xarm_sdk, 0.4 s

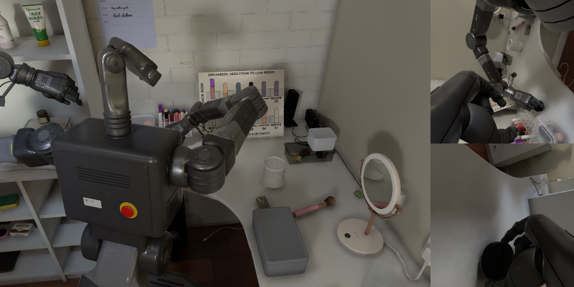R 515 73 22, 35 35 -87, -70 71 1, 41, tips 14 8 125, 15 82 125, 6 45 63, -10 42 56, -22 41 51. L 240 283 351, 59 -11 -80, 4 99 -10, 20, tips 15 -22 125, 16 -71 126, 6 -43 74, -10 -40 66, -21 -39 59. Base. Camera -565 -414 862, 79 21 -58, 26 -97 -1
right.set_servo_cartesian([515.5, 73.3, 21.8, 179.5, 29.5, -135.6])
right.set_gripper_position(362)
right.move_thumb(14.1, 7.7, 124.6)
right.move_index(15.0, 82.3, 125.4)
right.move_middle(6.3, 44.7, 63.0)
right.move_ring(-10.0, 42.0, 56.3)
right.move_little(-21.8, 41.4, 51.3)
left.set_servo_cartesian([240.3, 282.9, 350.7, -172.7, 36.2, -177.8])
left.set_gripper_position(174)
left.move_thumb(15.2, -22.3, 124.7)
left.move_index(15.6, -70.8, 125.8)
left.move_middle(6.1, -43.2, 74.0)
left.move_ring(-10.0, -40.2, 66.3)
left.move_little(-21.3, -39.5, 59.3)
base.move(0.0, 0.0, 0.0)

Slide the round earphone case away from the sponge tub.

right.set_servo_cartesian([515.3, 73.5, 21.9, 179.5, 29.5, -135.6])
right.set_gripper_position(453)
right.move_thumb(14.7, 1.1, 124.5)
right.move_index(15.0, 92.5, 125.4)
right.move_middle(6.3, 43.0, 72.0)
right.move_ring(-9.9, 40.3, 64.1)
right.move_little(-21.5, 39.3, 57.4)
left.set_servo_cartesian([240.1, 282.8, 350.8, -172.7, 36.3, -177.9])
left.set_gripper_position(178)
left.move_thumb(15.3, -22.1, 124.7)
left.move_index(15.5, -70.9, 125.8)
left.move_middle(6.1, -43.1, 74.0)
left.move_ring(-10.1, -40.2, 65.7)
left.move_little(-21.0, -39.4, 59.3)
